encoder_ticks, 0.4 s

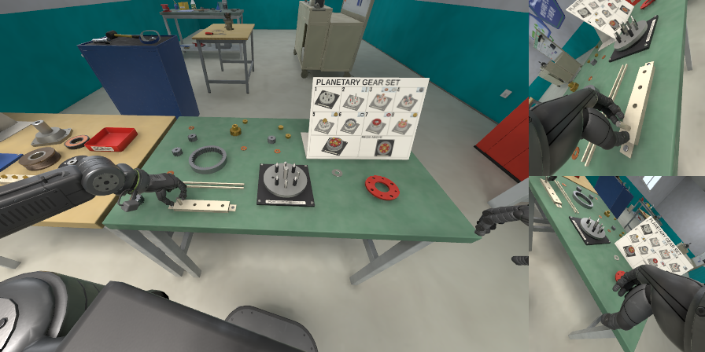R joints 59 111 -47 132 113 -56 -12, 353 -340 191, 0 0 -100, 82 58 0, 40, tips 13 13 105, 18 66 105, 3 65 105, -10 66 102, -23 68 92. L joints 92 108 -105 131 84 -44 -5, 358 368 45, 0 0 -100, -89 45 0, 20, tips 13 -23 105, 20 -56 105, 6 -55 106, -8 -34 55, -18 -32 50. Torso joints 644. Base. Head 16 47. Camera 127 22 494, 65 18 -74, 27 -96 0
2715,3308,1508,3546,3338,1413,1911,40,13,13,105,18,66,105,3,65,105,-10,66,102,-23,68,92,3095,3276,853,3534,3005,1551,1990,20,13,-23,105,20,-56,105,6,-55,106,-8,-34,55,-18,-32,50,644,0,0,2048,2226,2587

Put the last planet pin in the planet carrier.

2715,3308,1509,3546,3338,1412,1911,40,13,13,105,18,66,106,3,65,105,-10,66,102,-23,67,92,3093,3276,853,3534,3003,1553,1991,9,13,-29,105,20,-50,105,6,-49,106,-8,-34,55,-18,-32,50,644,0,0,2048,2226,2587
